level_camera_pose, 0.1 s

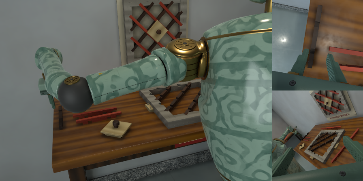R 716 155 927, -93 15 34, 37 39 84, 110. L -325 397 853, -6 96 27, 97 -1 25, 40. Base. Camera 484, -2 38 92, 100 5 0
R679539482407515534537539584110 L419599463494596527597499525040 B500500500

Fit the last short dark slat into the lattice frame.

L417599462493596527596500526040
